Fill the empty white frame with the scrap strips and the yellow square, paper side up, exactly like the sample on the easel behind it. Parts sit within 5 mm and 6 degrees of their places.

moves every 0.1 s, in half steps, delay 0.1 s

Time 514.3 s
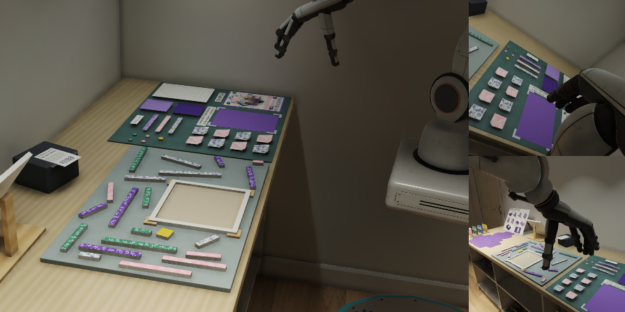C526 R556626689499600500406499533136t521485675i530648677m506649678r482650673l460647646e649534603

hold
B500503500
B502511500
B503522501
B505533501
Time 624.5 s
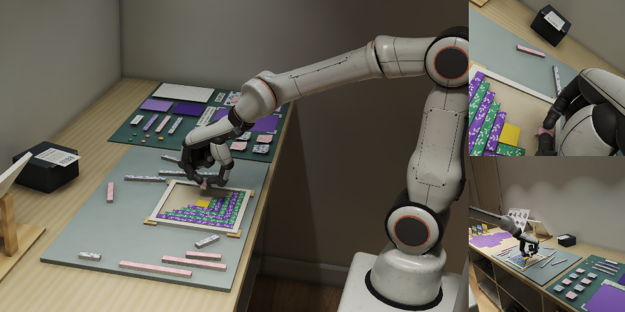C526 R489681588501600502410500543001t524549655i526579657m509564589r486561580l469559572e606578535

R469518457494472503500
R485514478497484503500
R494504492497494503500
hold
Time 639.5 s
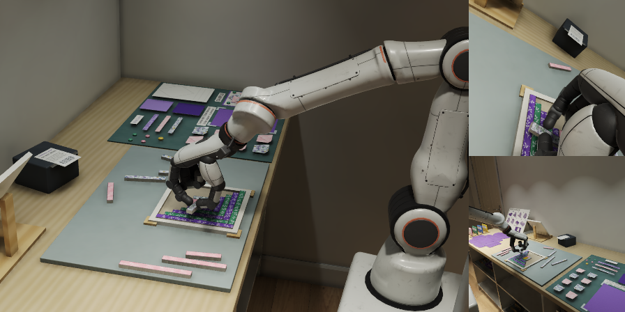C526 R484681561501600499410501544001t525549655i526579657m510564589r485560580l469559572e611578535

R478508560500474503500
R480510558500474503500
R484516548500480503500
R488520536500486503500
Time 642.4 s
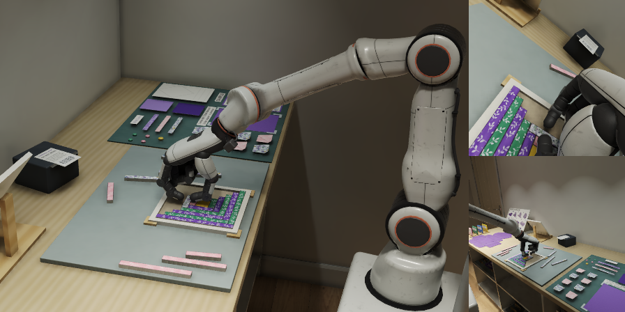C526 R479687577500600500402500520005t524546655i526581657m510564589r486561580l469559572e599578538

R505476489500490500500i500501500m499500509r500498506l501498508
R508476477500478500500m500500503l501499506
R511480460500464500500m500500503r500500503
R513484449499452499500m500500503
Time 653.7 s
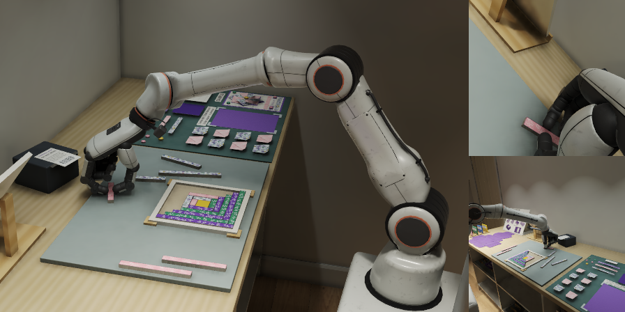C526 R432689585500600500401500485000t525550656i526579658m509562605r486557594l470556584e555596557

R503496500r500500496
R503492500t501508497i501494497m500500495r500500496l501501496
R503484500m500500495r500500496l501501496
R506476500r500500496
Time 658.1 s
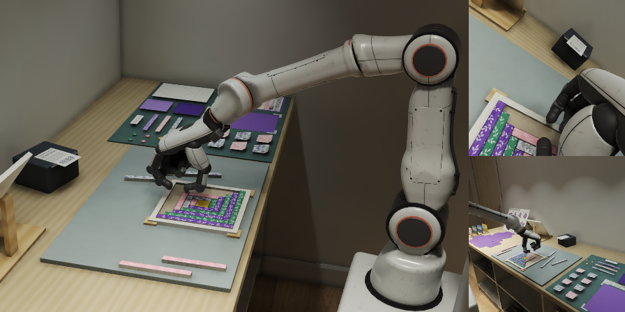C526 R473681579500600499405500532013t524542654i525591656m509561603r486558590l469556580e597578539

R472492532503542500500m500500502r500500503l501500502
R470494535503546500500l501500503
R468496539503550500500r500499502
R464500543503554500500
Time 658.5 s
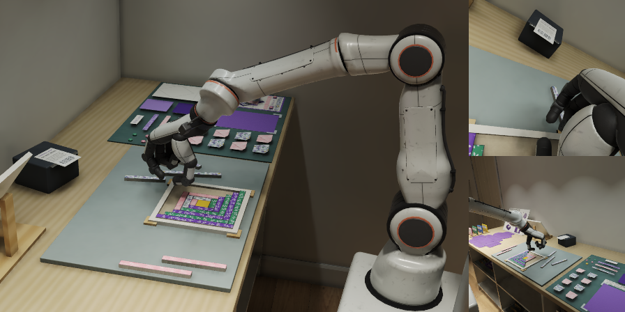C526 R467679586500600499421501561013t524542654i525592656m509561605r486558593l470556583e590579541

R460504547503562500500
R457510547503564500500
R456514549503566500500
R458520549503564500500
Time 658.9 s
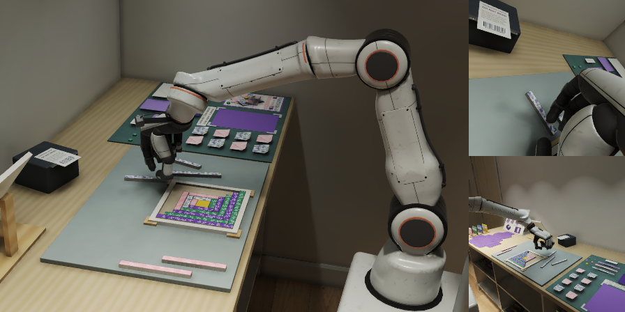C526 R458681596500600499456501590013t524542654i525592656m509561605r486557594l470556584e575584544

R464522543503556500500
R472524532503544500500
R482522522503530500500
R490516513503518500500
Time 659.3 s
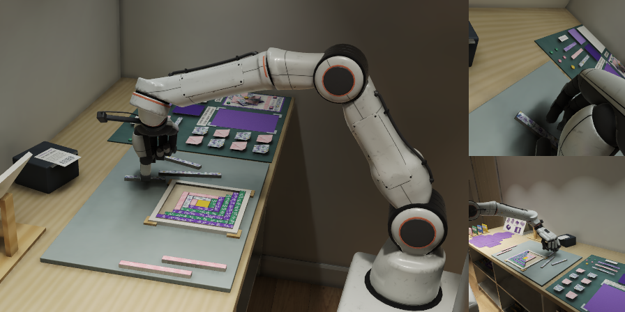C526 R451686605500600499493501600013t524542654i525592656m509561605r486557594l470556584e557593548

hold
hold
hold
R503500500
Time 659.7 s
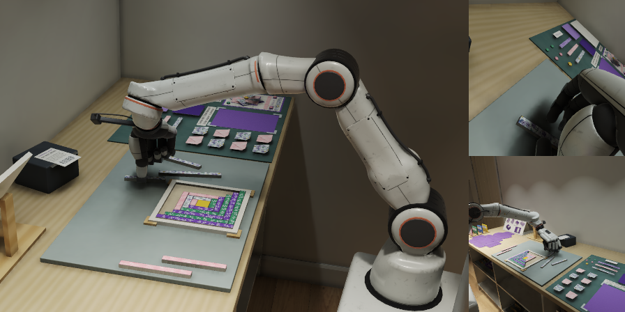C526 R450687606500600500499500600013t524542654i525592656m509561605r486557594l470556584e553596549

hold
Rt500503500i500498500
R500502500t500505500i500495500
R500506500
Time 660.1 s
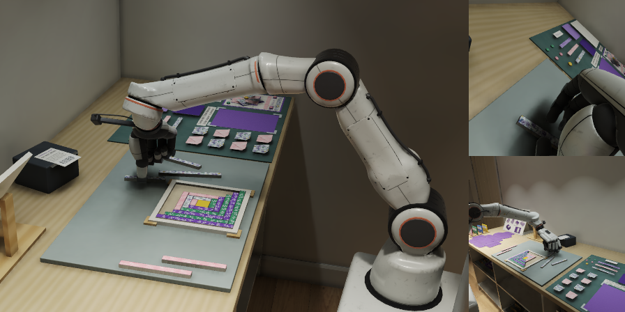C526 R450688606500600500499500600012t524543654i525591656m509561605r486557594l470556584e553596549

R500508500i500495500
R503508500t500502500i500495500
R503506500i500495500
R501504501t500502500i501495500
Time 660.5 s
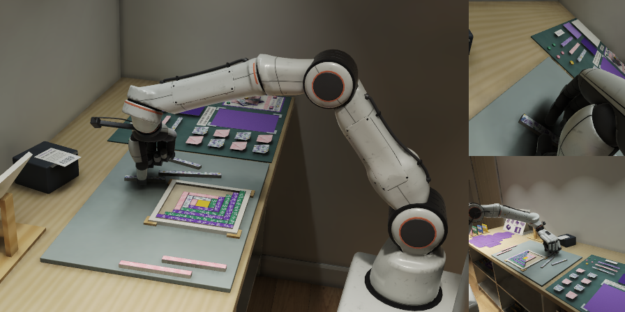C526 R450690606500600500499500600005t524547654i525585657m509561605r486557594l470556584e552597549

R501500501t500503500i501495500
R503498500t500503500i501495500
Rt500504500i500494500
R503498500t500499500i500498499
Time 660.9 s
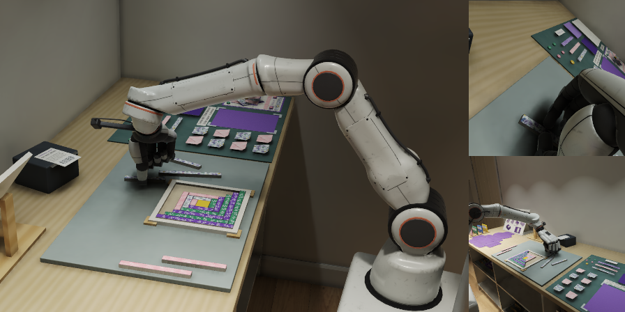C526 R450690606500600500499500600000t524550655i526580657m509561605r486557594l470556584e552597549

Rt500501499i500498498r500500499
Rt501504498i501496497m500500496r500501496l500500497
Rt501506497i501495497r500500496l501500496
R503496500499500499500m500500495r500500496l501501496
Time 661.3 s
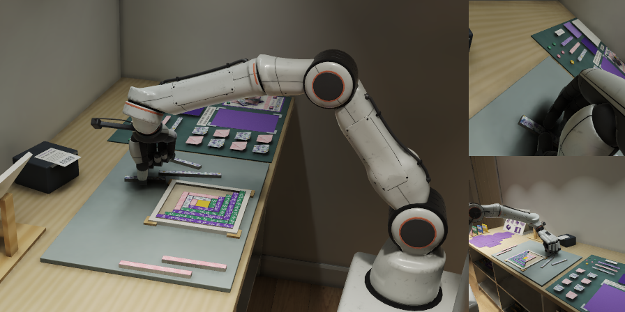C526 R450690606500600500499500600000t524549655i526579657m509562603r486558591l470556583e552597549

R503492500t501507497i501494497m500500495r500500496l501501496
R501484501r500501496
R504478499m500500496r500501496l501501497
R518472493500504500500m500500496r500501496l500501497
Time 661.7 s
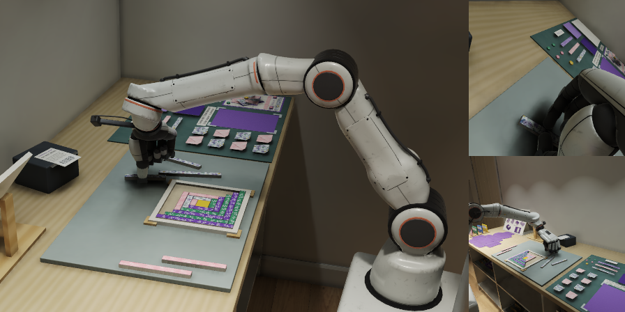C526 R450688606500600500499500600000t524549655i526579657m509562597r486558586l470557578e552597549

R539468485500506500500
R566472475500510500500m500500496r500501496l500501497
R590480464500514500500m500501496l500501497
R602490457500518500500
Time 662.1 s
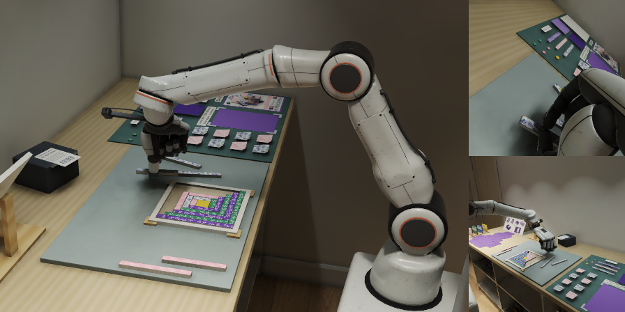C526 R460682602500600500505500600000t524549655i526579657m509562592r486559582l469558574e559591546

R604496458500518500500m500502498r499502498
R595504461500516497500
R584510467499514496500
R560516475499510496500
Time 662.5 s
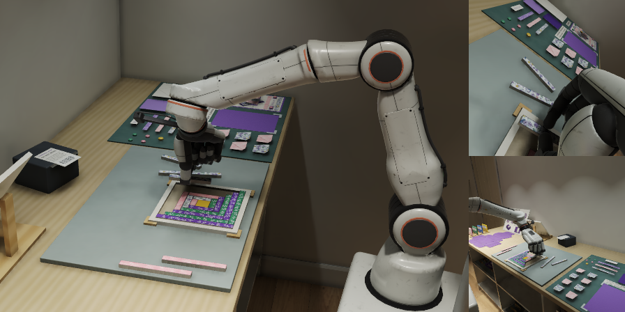C526 R481682593499600501517500599001t524549655i526579657m509564590r486560580l469559573e576583541

R541518484499506499500
R520512494
hold
hold
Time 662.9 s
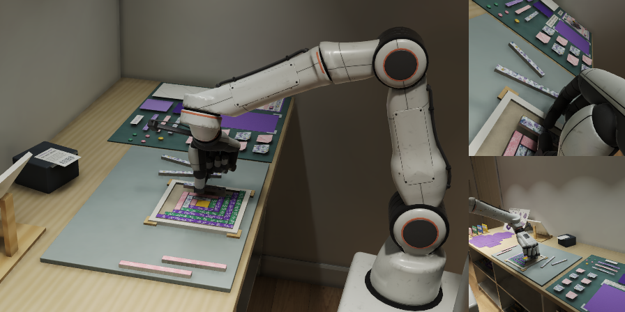C526 R489685590499600500521500598001t524550655i526579657m509564590r486560580l469559573e582581540

hold
R500504500500502497500
R500508500
R500510500
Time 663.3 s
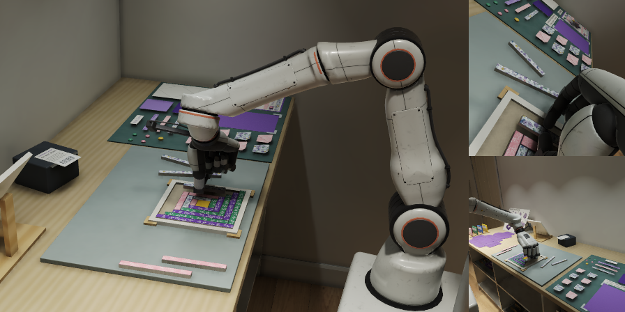C526 R488686590500600500521500598001t524550655i526579657m509564590r486560580l469559573e580582540

R503508500
R504506496
R503502491
R503500491
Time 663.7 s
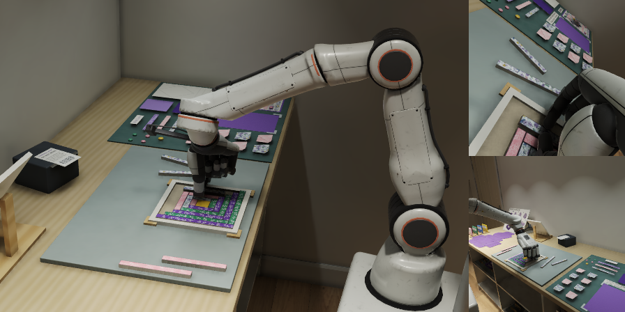C526 R489688590501600500522500598001t524550655i526579657m509564590r486560580l469559573e579582540

R503498494
R503498497
hold
hold
hold
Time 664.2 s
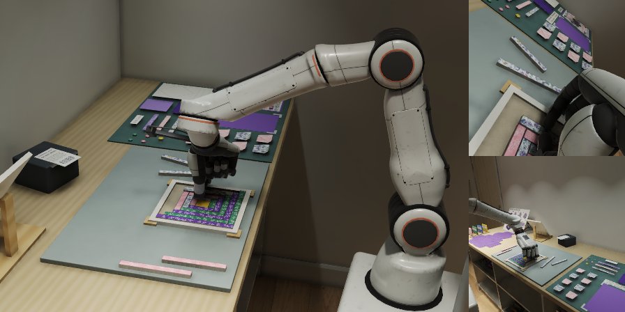C526 R489688589501600500521500598001t524550655i526579657m509564590r486560580l469559573e580582540

R501500501t500504498i500497499
Rt500501500i500499500
Rt500499500i500501500
R503496500t500498500i500502500
R503492500t500497500i500503500
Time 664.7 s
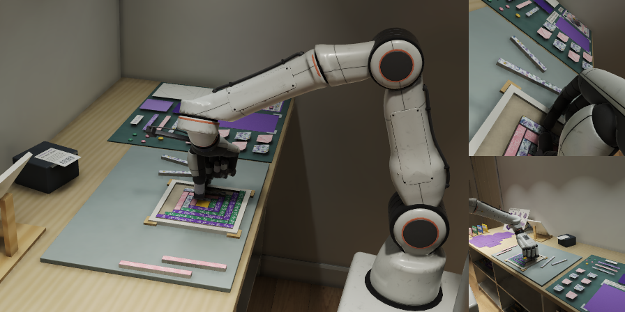C526 R489688589501600500521500598001t524549655i526580657m509564590r486560580l469559573e580582540

R501486499t500493500i499508500m500499506r500499502l500499502
R500482500t501493500i499510500m500498510r500497509l501497508
R500478503t501496500m500498511l500499506
R493474521499504501500m500500508r500499505l501499503
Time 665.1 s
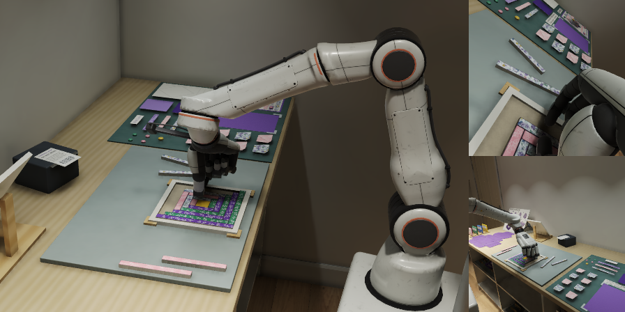C526 R489686589501600500521500598011t524543655i525588657m509562595r486559583l469557575e581582540

R485472544499506501500m500500506r500500503l501500502
R473480577500512500500r500500503l501500502
R461492601500516500500l500500504
R453504618500518500500r500500503
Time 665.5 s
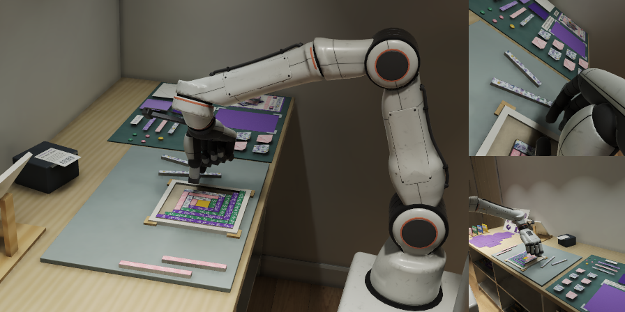C526 R485680598500600500526500597013t525542655i525591657m509562604r486557590l469556580e577583542

R455510618501518501500r500500503
R458518613503518500500l501499502
R465522594503514500500
R474526570503510503500
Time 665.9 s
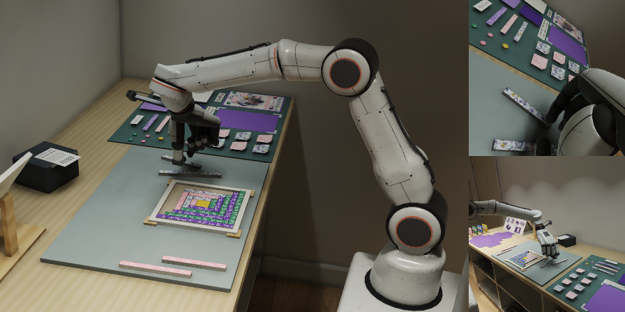C526 R475683623501600499539501592013t525542655i525592657m509562605r486557593l469556583e560593554

R485524541503506503500
R493512519503504503500
R497504506
hold
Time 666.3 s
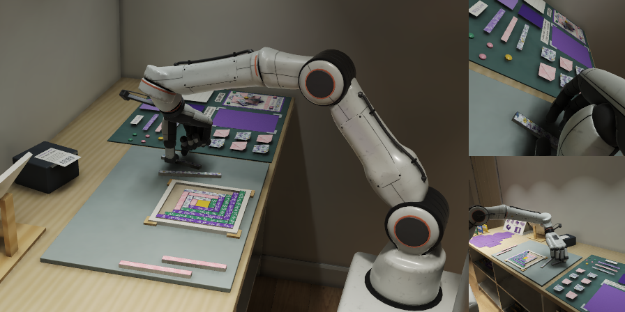C526 R471688634501600499545501590013t525542655i525592657m509562605r486557594l470555584e552600560

hold
R501502499t500503500i500497500
R500506500t499505500i500494500
R500508500
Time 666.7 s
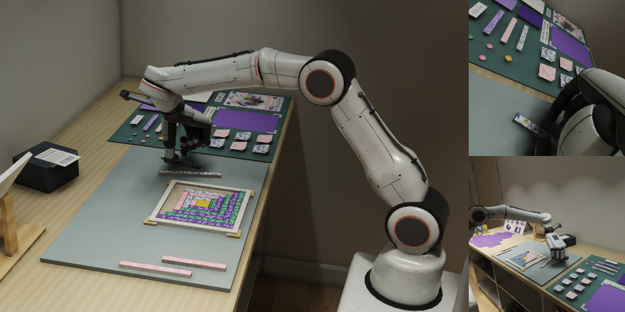C526 R471688634500600500545500589012t525543655i525591657m509562605r486557594l470555584e552600560

R501508499t500503500i501494500
Rt500502500i501494500
R501502499t500502500i500494500
Rt500503500i500494500
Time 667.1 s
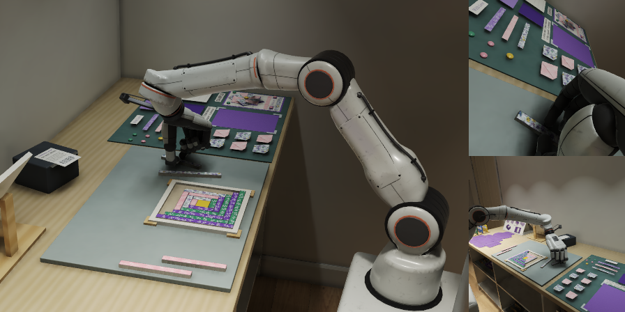C526 R471690634500600500545500590004t524547655i526584657m509562605r486557594l470555584e552600560

Rt500504500i500494500
Rt500504500i500500499
R503500497t500501499i500498498
Rt501502498i501495497m500500499r500500498l500500499
